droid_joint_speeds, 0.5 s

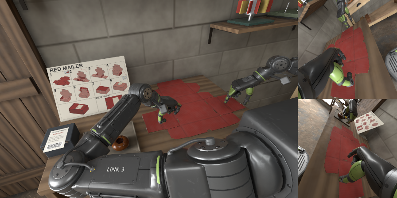R joints 66 70 -64 123 100 -56 -23, 389 -176 925, 4 10 -99, 35 93 11, 51, tips 15 2 125, 15 92 126, 7 43 75, -10 40 66, -22 39 60. L joints 54 65 -49 123 96 -64 -20, 388 166 925, 3 -10 -99, -33 94 -10, 30, tips 16 -16 107, 16 -78 107, 6 -44 74, -10 -40 66, -22 -39 60. Torso joints 358. Base. Camera -64 351 1379, 80 -17 -57, -26 -96 -8

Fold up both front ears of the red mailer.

[-0.12, 0.01, -0.05, -0.02, -0.08, 0.11, -0.07, 0.59, 0.002, 0.010, -0.015, 0.001, -0.015, -0.022, 0.000, 0.000, 0.000, 0.000, 0.000, 0.000, 0.000, 0.000, 0.000, -0.12, -0.01, -0.05, -0.02, -0.10, 0.11, -0.06, 0.68, 0.000, 0.000, 0.000, 0.001, 0.000, 0.002, 0.000, 0.000, 0.000, 0.000, 0.000, 0.000, 0.000, 0.000, 0.000, 0.000, 0.000, 0.000, 0.000]
